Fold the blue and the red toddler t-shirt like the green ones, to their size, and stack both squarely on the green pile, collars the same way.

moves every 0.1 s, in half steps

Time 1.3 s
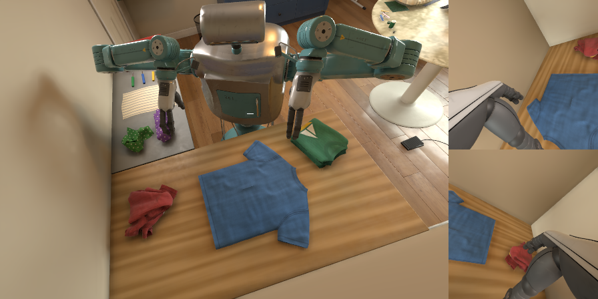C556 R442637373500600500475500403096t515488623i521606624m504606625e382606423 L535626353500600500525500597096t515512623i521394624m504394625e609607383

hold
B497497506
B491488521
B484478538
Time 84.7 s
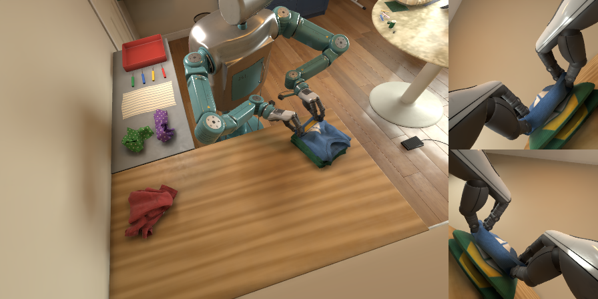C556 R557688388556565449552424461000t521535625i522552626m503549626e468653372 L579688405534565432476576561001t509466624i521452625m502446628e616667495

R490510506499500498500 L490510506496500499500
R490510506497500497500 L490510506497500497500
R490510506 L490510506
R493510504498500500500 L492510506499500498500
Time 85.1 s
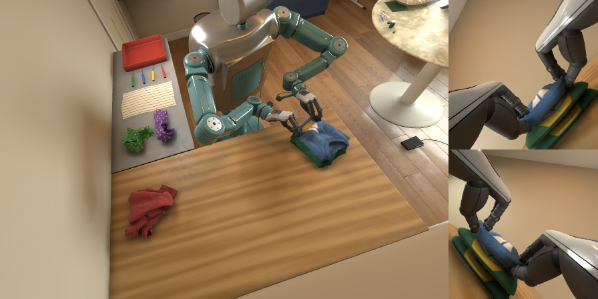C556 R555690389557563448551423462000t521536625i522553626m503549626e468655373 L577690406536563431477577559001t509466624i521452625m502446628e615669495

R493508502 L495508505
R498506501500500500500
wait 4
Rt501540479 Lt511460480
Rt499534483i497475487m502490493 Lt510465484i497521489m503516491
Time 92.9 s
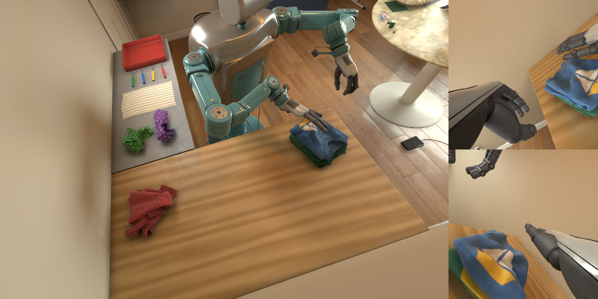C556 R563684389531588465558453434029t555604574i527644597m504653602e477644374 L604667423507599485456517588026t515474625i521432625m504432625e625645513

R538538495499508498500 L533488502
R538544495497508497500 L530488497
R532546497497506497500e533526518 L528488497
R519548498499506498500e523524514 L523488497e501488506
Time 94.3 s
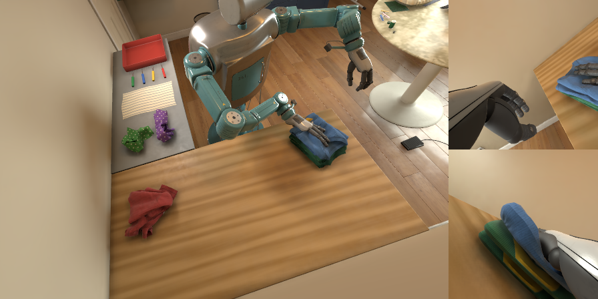C556 R570707388530587461553451431029t555604574i527644597m504653602e487658380 L614662422507599485456517588026t515474625i521432625m504432625e625642516

R500512500
R500514500501500502500
R500516498
hold
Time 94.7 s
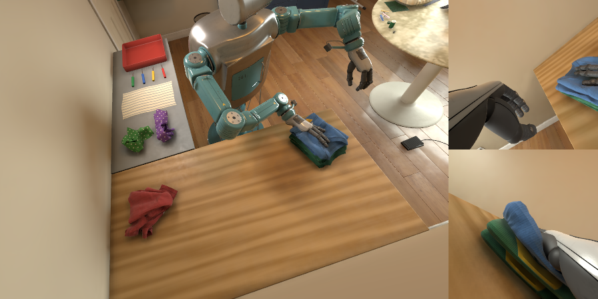C556 R571708388530587462553451431029t556604574i527644597m504653601e487659380 L614662422507599485456517588026t515474625i521432625m504432625e625642516

hold
Rt500499502m501500501
hold
hold
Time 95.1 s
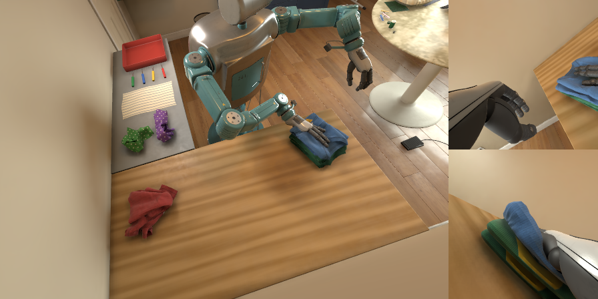C556 R571708388531587462553451431029t556604574i527644597m505654602e487659380 L614662422507599485456517588026t515474625i521432625m504432625e625642516

R499500498t501499502
R499484498
R500466498t501498502e501476494
R500448498t501499501e502466492
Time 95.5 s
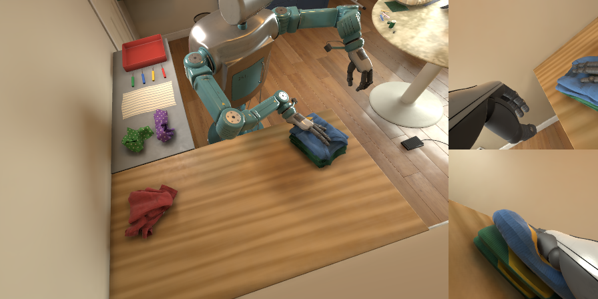C556 R570703388529588462553452430031t557603576i527644597m505653602e487657380 L614662422507599485456517588026t515474625i521432625m504432625e625642516

R494446499501502502500t499501500e498466491
R489450495503504503500t498501499
R480452491503504503500
R468456486503504503500
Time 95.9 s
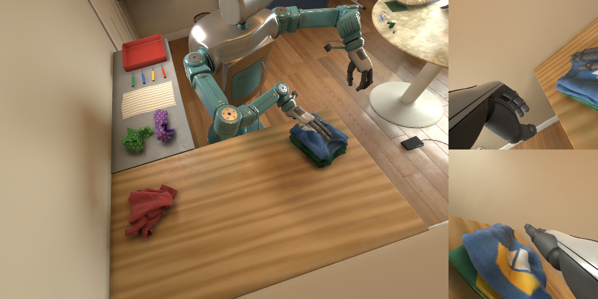C556 R567692387527589463552454428030t555604575i527644597m505653602e485651377 L614662422507599485456517588026t515474625i521432625m504432625e625642516

R458458479503504503500
R454462478503504503500e458472479
R460472480e465476485
R468484486502504500500
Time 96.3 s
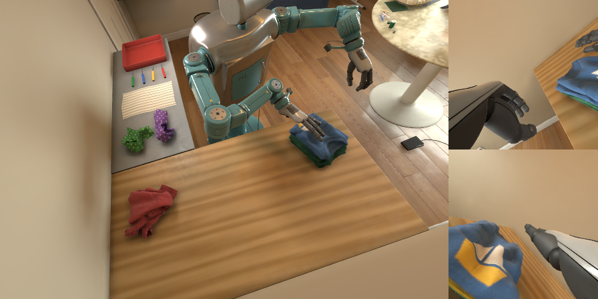C556 R558685383525590464551456426030t555603575i527644597m505653602e476645374 L614662422507599485456517588026t515474625i521432625m504432625e625642516

R483492492
hold
hold
hold
R500500500500492502500
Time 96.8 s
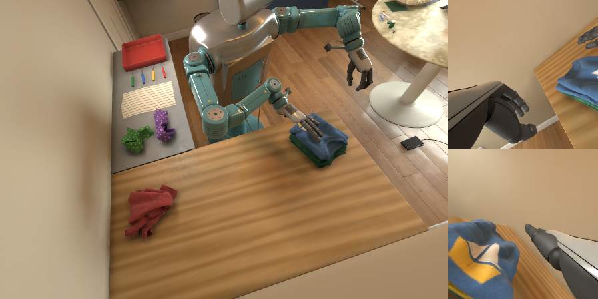C556 R557685382525590464551457425030t555603575i527644597m505653602e474645373 L614662422507599485456517588026t515474625i521432625m504432625e625642516

R500502502500482502500
R500502502500474500500
R500502502500468500500
R499504504500466500500e451490490
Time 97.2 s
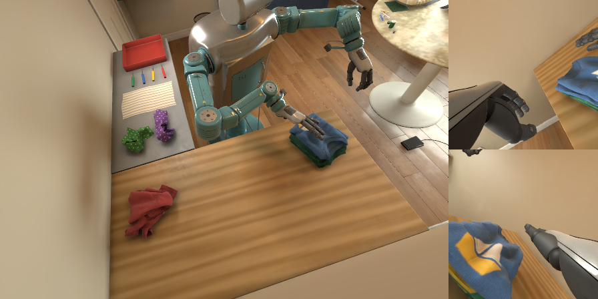C556 R557685383530590469563457435030t555603575i527644597m505653602e467644371 L614662422507599485456517588026t515474625i521432625m504432625e625642516

R499504506502466500500
R501504504502466500500
R501506504502466500500
R503508505500466500500
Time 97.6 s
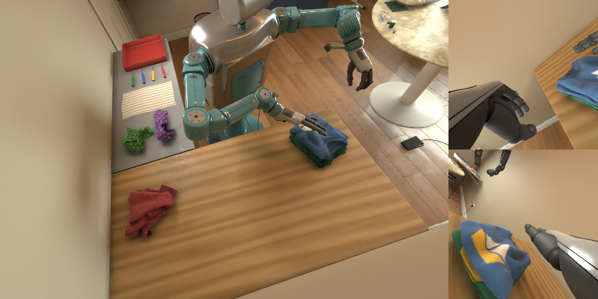C556 R557686384536591478578458453030t555603575i527644597m505653602e457643370 L614662422507599485456517588026t515474625i521432625m504432625e625642516

R502510507501464502500
R502510507501464502500e471486499
R504508507502466500500e477486501
R504510507502466500500e484486500
